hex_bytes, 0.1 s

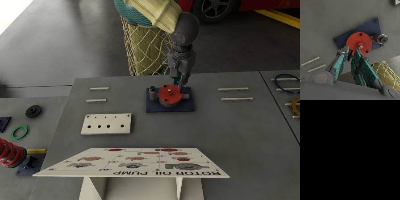R 93 486 442, 6 100 7, -75 0 67, 18. Base. Camera 632, -5 81 59, 100 6 0

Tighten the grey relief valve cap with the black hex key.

800800800800800800D61800800800
